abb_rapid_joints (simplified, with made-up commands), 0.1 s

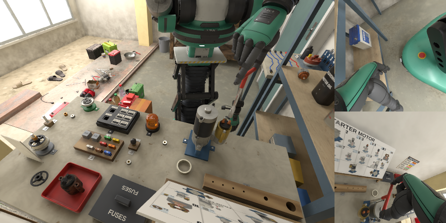R joints 121 8 -103 73 85 -105 109, 530 -27 1249, 1 0 -100, 62 -78 0, 54, tips 15 0 125, 15 95 127, 6 45 63, -10 42 56, -22 42 51. L joints -20 22 -21 51 23 -16 7, 52 312 489, -48 1 -88, -88 1 48, 96, tips 15 12 123, 21 -106 124, 4 -106 125, -13 -107 122, -28 -104 102. Torso joints 362. Base. Camera 863 -255 1447, -71 6 -70, 7 100 1
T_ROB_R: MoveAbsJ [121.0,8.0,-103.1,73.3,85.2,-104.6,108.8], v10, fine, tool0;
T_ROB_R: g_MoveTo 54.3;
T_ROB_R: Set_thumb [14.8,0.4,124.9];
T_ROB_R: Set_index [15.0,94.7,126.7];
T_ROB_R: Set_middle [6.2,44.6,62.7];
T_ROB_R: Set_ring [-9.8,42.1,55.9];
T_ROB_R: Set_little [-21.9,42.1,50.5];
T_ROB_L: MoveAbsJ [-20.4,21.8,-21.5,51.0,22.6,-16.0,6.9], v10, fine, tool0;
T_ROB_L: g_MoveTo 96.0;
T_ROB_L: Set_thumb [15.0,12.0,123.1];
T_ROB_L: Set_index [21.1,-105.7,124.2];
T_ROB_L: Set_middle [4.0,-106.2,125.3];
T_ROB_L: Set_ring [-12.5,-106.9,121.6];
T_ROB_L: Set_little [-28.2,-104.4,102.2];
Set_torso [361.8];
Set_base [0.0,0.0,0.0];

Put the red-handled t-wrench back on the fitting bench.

T_ROB_R: MoveAbsJ [122.9,14.7,-102.4,80.8,82.8,-101.6,101.8], v300, fine, tool0;
T_ROB_R: g_MoveTo 39.0;
T_ROB_R: Set_thumb [16.0,29.4,123.9];
T_ROB_R: Set_index [16.3,66.2,127.6];
T_ROB_R: Set_middle [6.2,44.7,62.7];
T_ROB_R: Set_ring [-10.0,42.0,56.1];
T_ROB_R: Set_little [-21.4,41.6,50.7];
T_ROB_L: MoveAbsJ [-20.5,21.8,-21.3,51.2,22.4,-16.1,7.0], v10, fine, tool0;
